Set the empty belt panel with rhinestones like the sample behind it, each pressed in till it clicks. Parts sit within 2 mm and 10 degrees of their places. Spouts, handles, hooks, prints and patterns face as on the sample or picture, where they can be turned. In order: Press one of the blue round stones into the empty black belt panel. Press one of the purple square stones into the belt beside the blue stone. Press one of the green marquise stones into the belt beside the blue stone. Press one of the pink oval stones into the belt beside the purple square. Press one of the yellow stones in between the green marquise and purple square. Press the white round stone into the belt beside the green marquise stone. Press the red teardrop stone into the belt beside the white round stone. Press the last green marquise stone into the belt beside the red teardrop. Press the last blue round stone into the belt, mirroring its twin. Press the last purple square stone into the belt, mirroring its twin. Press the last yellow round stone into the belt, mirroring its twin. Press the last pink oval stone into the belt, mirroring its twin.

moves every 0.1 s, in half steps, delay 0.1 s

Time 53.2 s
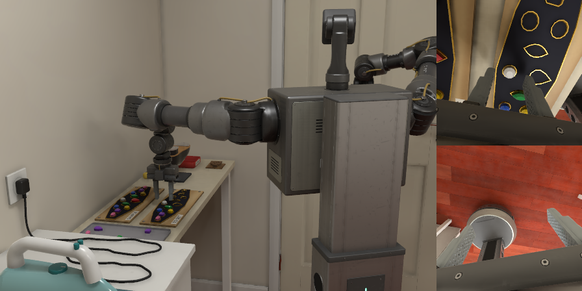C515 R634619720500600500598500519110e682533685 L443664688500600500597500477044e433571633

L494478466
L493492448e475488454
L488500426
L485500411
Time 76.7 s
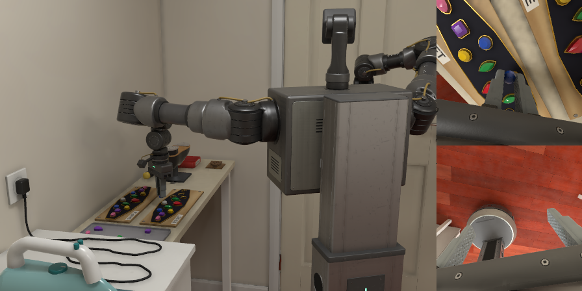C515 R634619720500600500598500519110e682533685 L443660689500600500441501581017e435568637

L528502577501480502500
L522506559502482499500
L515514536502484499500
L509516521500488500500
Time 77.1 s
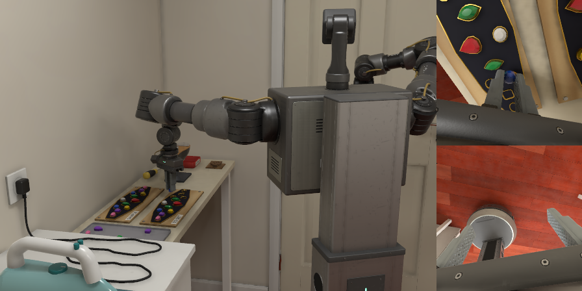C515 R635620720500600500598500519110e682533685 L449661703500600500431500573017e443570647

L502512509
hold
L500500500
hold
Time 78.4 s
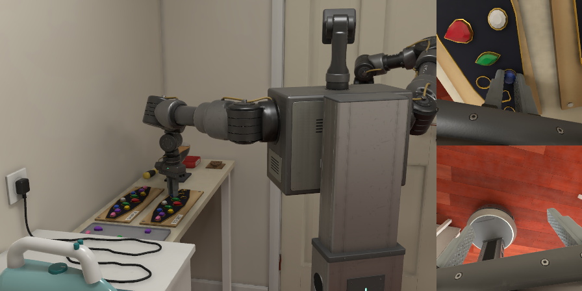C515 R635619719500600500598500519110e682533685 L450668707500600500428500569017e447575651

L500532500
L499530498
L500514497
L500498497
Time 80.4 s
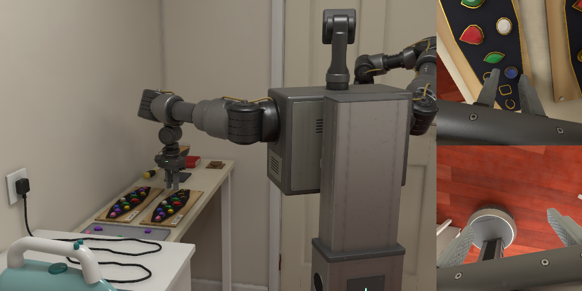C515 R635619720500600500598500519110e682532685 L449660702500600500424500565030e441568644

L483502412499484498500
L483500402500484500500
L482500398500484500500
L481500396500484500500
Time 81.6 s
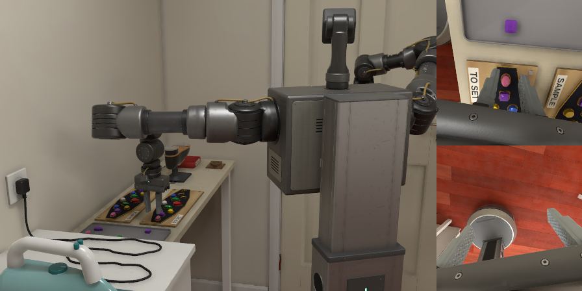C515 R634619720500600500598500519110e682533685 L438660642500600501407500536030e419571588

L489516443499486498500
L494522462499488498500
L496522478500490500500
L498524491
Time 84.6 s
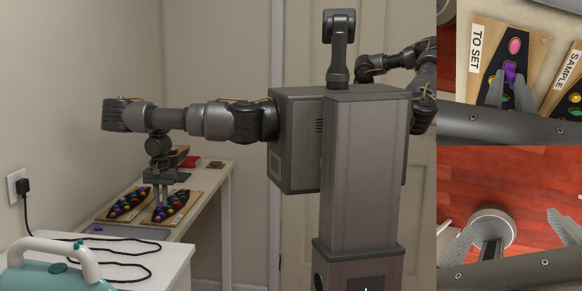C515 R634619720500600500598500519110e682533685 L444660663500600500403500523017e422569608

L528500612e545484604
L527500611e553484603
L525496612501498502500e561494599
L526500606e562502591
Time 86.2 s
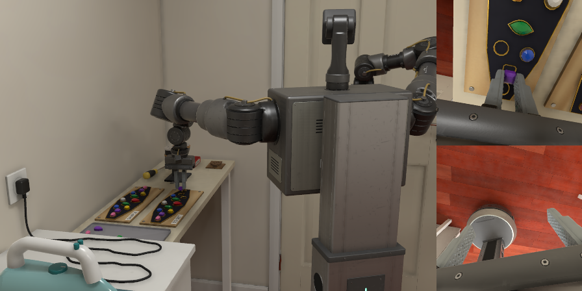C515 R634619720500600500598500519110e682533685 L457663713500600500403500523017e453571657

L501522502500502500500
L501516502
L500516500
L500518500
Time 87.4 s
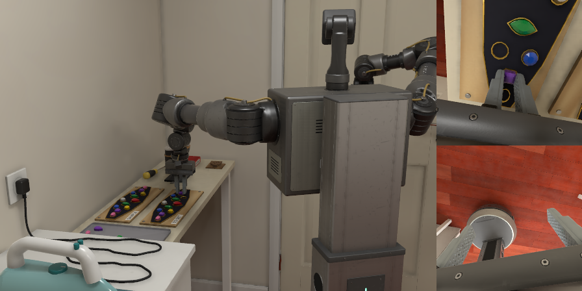C515 R634620720500600500598500519110e682533685 L457668714500600500403500524017e454574657

hold
hold
L502494499499500498511
hold
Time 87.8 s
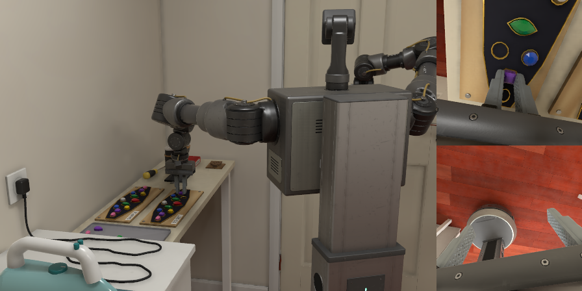C515 R634619720500600500598500519110e682533685 L457668714500600500403500524017e454574657

hold
hold
hold
L500488500
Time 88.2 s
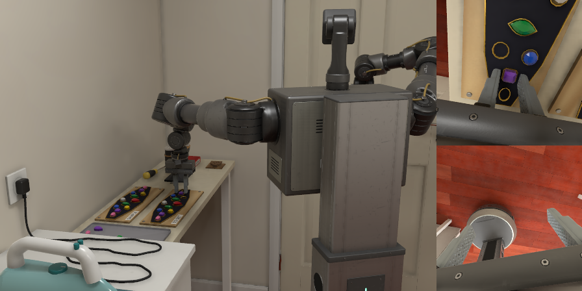C515 R634619720500600500598500519110e682533685 L457667714500600500403500524028e454574657

L499474498
L495466494
L491466484
L480478470e469476473
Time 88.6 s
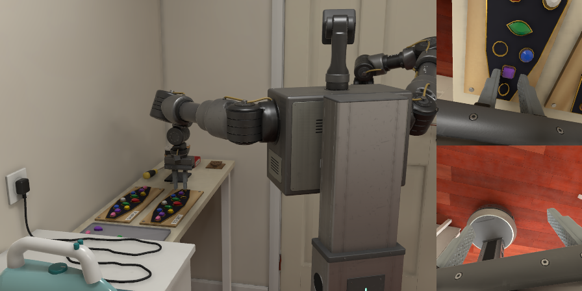C515 R634619720500600500598500519110e682533685 L456662713500600500403500524028e453571656

L468492454
L457500437
L445502421
L439500413
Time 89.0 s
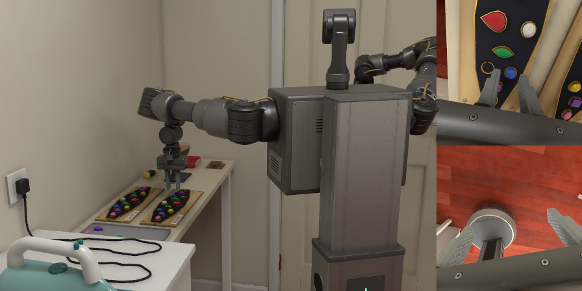C515 R634620720500600500598500519110e682533685 L449660702500600500403500524028e444568648

L438498409
L438498409
L437500407
L437500407
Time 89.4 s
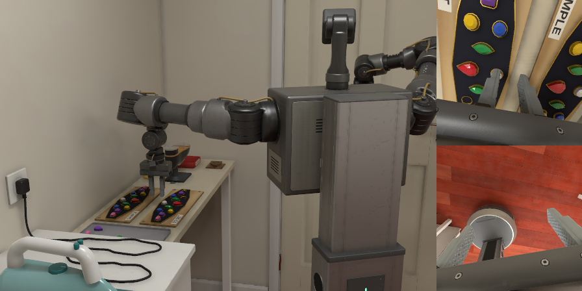C515 R634619720500600500598500519110e682533685 L435660683500600500403500524028e430567629

L437500407e463494410
L435500406
L437500407
L437500407
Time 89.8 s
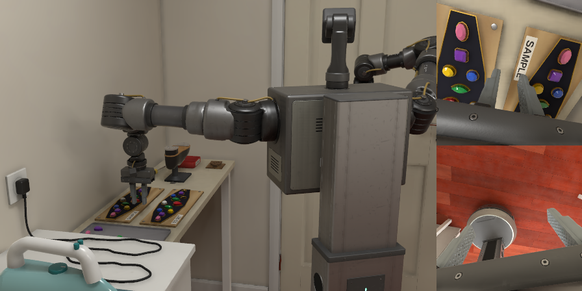C515 R634619720500600500598500519110e682533685 L420660660500600500403500524028e421567604

L438500409498498501500
L435500409
L436500410
L438500409
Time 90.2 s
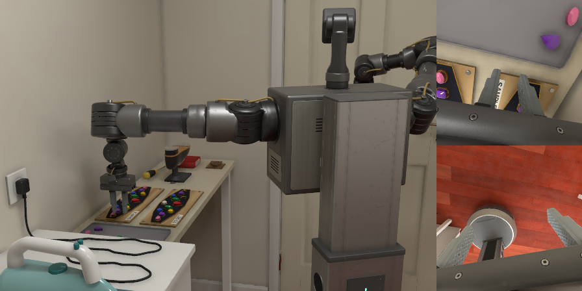C515 R634619720500600500598500519110e682533685 L408660643500600500403500523028e419569590

L438500409
L437500407
L437500407
L439500413e510516447
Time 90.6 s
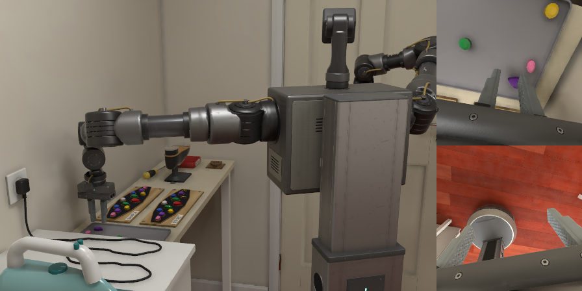C515 R634619720500600500598500519110e682533685 L395660624500600500403500523028e419572574

L445500421
L457504437
L465510448
L477516467
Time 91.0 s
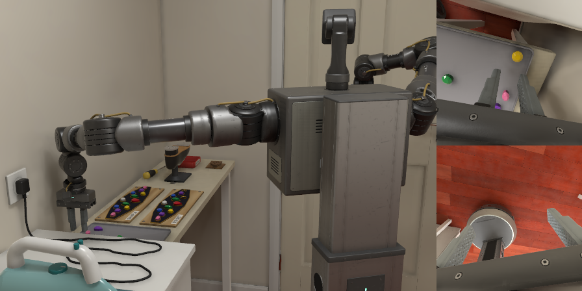C515 R634619720500600500598500519110e682533685 L384661608500600500403500523028e420574565

L485516481
L494510492
L499504498
hold
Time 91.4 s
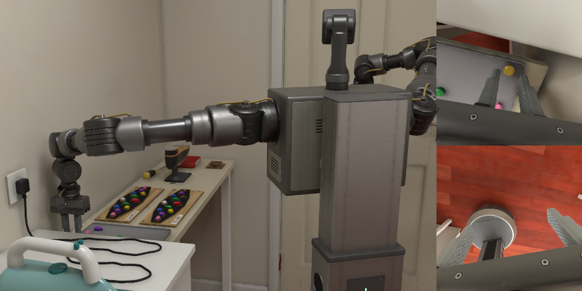C515 R634619720500600500598500519110e682533685 L381664604500600500403500523028e421575563

hold
L501508502500502500500
L501518502500504500500
L500524500
L500522500500502500500
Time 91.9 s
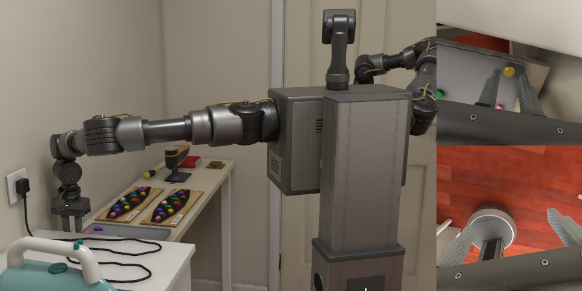C515 R634619720500600500598500519110e682533685 L381665604500600500403500524028e420575564

L502518499
L500512500
L500506500
hold
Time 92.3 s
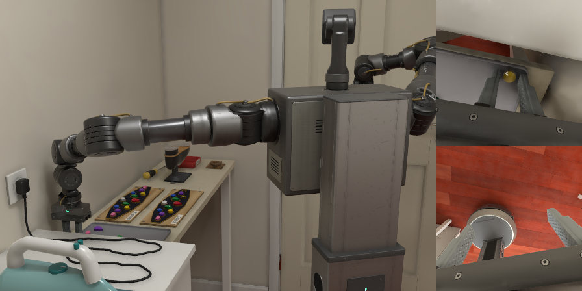C515 R634619720500600500598500519110e682533685 L381669604500600500403500525028e420575566

hold
L500502500500500500472
hold
hold
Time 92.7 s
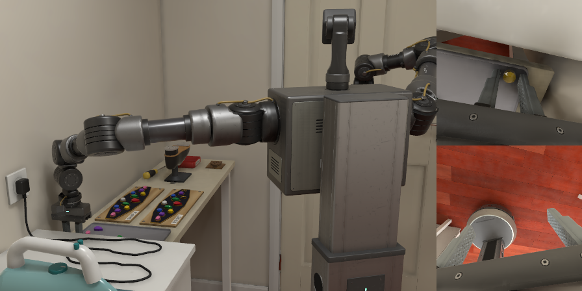C515 R634619720500600500598500519110e682533685 L381670604500600500403500525018e420575565

hold
L502500499
L502488499
L501474502
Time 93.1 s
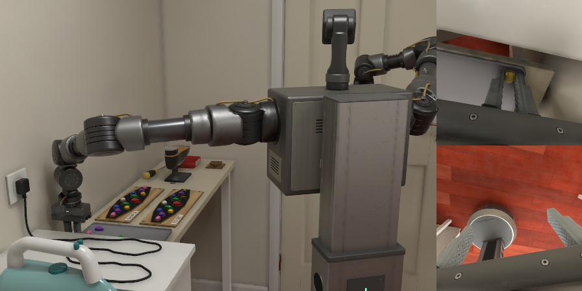C515 R634619720500600500598500519110e682533685 L381669604500600500403500525017e420575565

L505464506
L511460511
L522468526
L532480541
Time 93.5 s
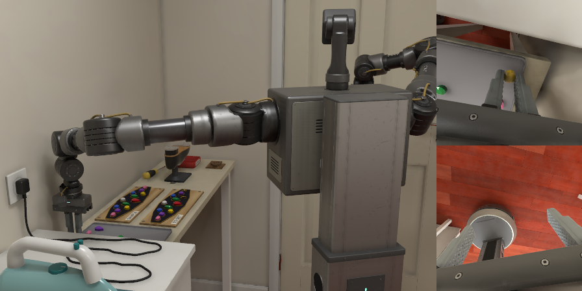C515 R634619720500600500598500519110e682533685 L384661607500600500403500525017e421574563

L545490559
L556496570
L562498578
L566498583502498499500
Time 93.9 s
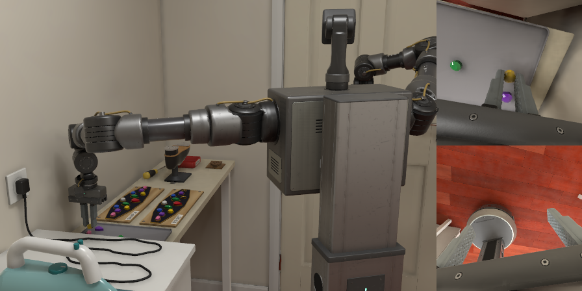C515 R634619720500600500598500519110e682533685 L393660619500600499403500525017e420573568

L566500583
L567500584
L566500583
Re500500500 L566500583e501484577
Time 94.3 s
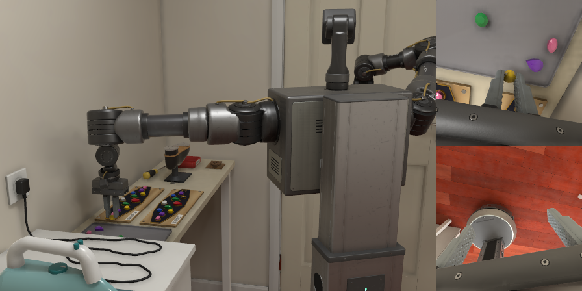C515 R634619720500600500598500519110e682533685 L409660640500600500403500524017e418571584

L565500581
L566498583
L566500583
L567500584500498500500
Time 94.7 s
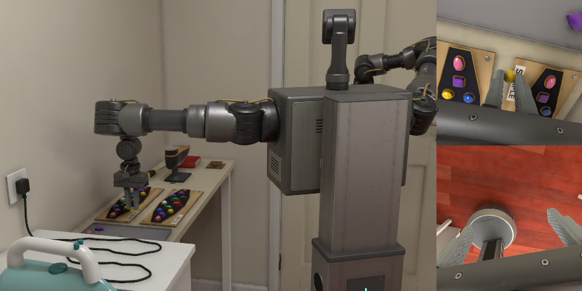C515 R634619720500600500598500519110e682533685 L421660655500600500403500524017e419569597

L566500583
L566498583
L565498581
L566500583e541496590
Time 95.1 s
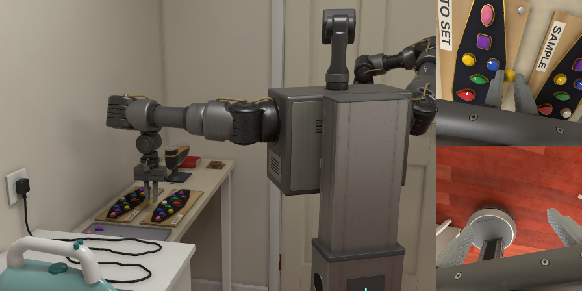C515 R634619720500600500598500519110e682533685 L436660673500600500403500523017e424568616

L566500583e545492589
L565498581
L562498578
L558500572
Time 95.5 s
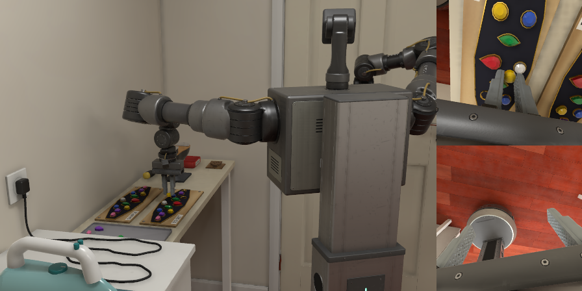C515 R634620720500600500598500519110e682533685 L450660690500600499403500523017e434568635

L545502559502498499500
L534504544
L523510530
L515514519
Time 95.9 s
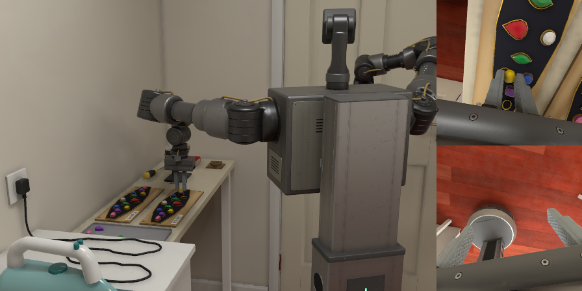C515 R634619720500600500598500519110e682533685 L459661702500600500403500522017e443569647

L506512508
hold
hold
hold
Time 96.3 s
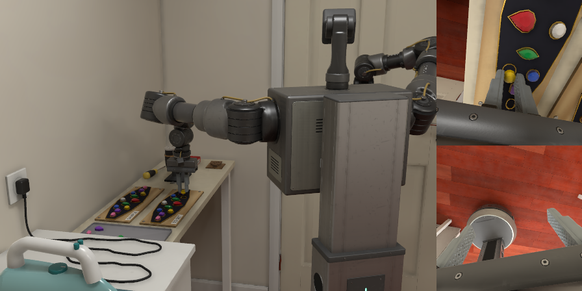C515 R634619720500600500598500519110e682533685 L460663704500600500403500523017e445571649

hold
L502508499
L502518499500502500500
L500520500
L498516501
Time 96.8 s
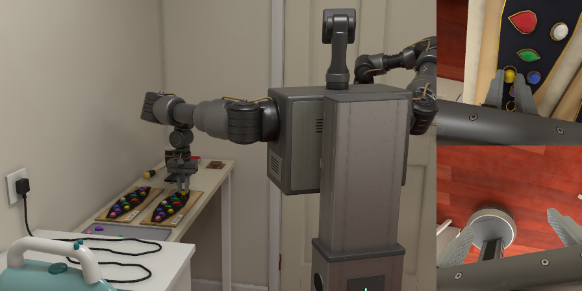C515 R634619720500600500598500519110e682533685 L460665704500600500403500523017e446572650

L500516500
L502520499
L500522500
L500526497
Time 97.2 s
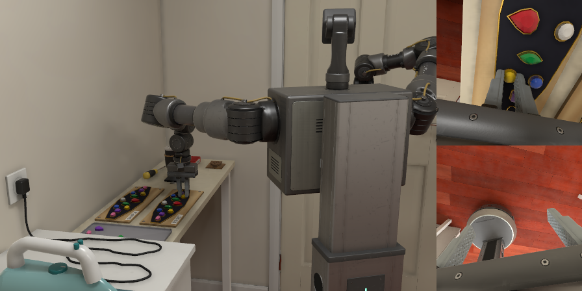C515 R634619720500600500598500519110e682533685 L460668704500600501403500523017e446574650

L500528497
L500526497
L500512497
L500498497
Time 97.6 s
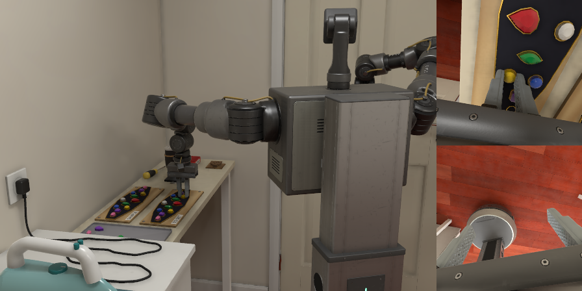C515 R635619719500600500598500519110e682533685 L460668704500600501403500523017e446574650

L500494497
hold
hold
hold
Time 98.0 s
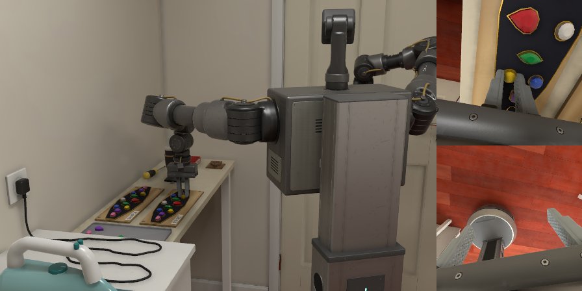C515 R634620720500600500598500519110e682533685 L460668704500600500403500523017e446574650

L500494497498500501510
L500494497498500501507
hold
hold
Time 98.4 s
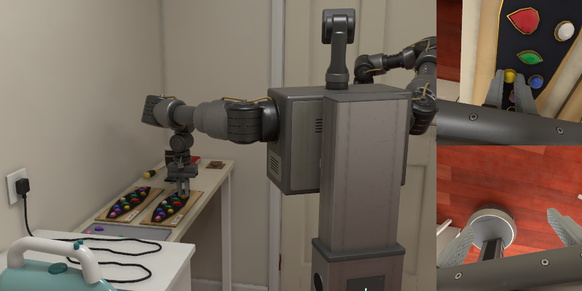C515 R634619720500600500598500519110e682533685 L460668704500600500403500523019e446574650

L500496500
L501486502e501484502
L500474500
L496468495
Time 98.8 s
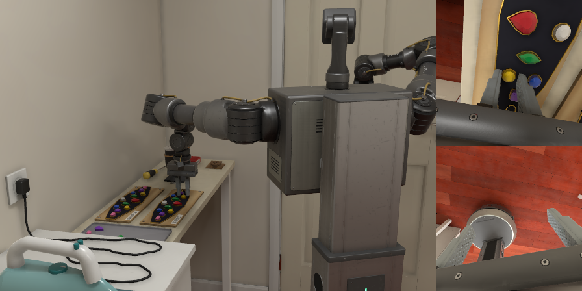C515 R634619720500600500598500519110e682533685 L460665704500600500403500523024e446571650

L487470487500498500500
L475482474500496500500
L461494459500496500500
L447500445500494500500
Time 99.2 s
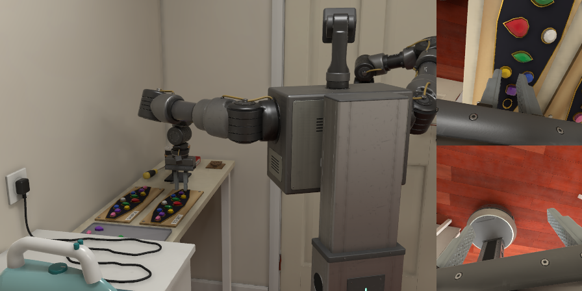C515 R635620720500600500598500519110e682533685 L456660700500600500402500522024e441569644

L439500433500494500500
L430500425500494500500
L426498420
L426500420499496498500
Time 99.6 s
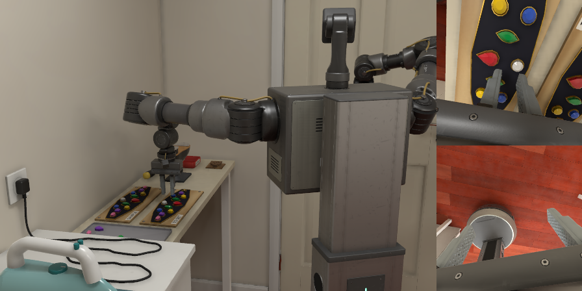C515 R634619720500600500598500519110e682533685 L445660688500600500402500518024e432569633

L425500419500494500500e463494415
L425500419500494500500
L425500419500494500500
L424500420500494500500
